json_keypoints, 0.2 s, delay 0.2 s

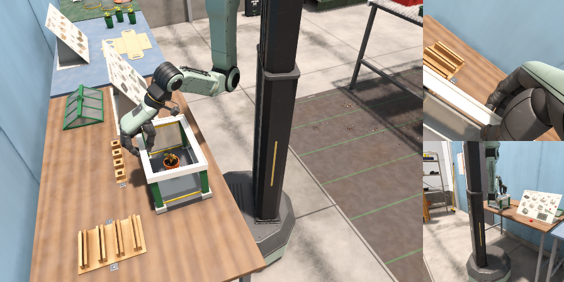R 365 307 178, 4 3 -100, 94 33 5, 16, tips 19 35 149, 30 71 150, 8 71 150, -13 52 67. Base. Camera 99 1037 857, 3 -74 -67, -100 1 -6
{"arm": {"points": [359.2, 303.4, 298.1, 347.5, 300.8, 177.4, 381.7, 312.7, 179.2], "thumb": [19.1, 35.4, 148.6], "index": [30.2, 70.7, 149.9], "middle": [8.3, 70.7, 149.8], "ring": [-13.3, 52.1, 67.2]}, "base": [0.0, 0.0, 0.000]}

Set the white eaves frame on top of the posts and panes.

{"arm": {"points": [366.1, 305.8, 288.1, 355.0, 303.4, 168.2, 375.3, 310.5, 168.1], "thumb": [20.8, 61.4, 139.6], "index": [28.3, 58.8, 145.8], "middle": [7.0, 58.8, 144.7], "ring": [-13.3, 52.2, 67.2]}, "base": [-0.1, 0.0, 0.000]}
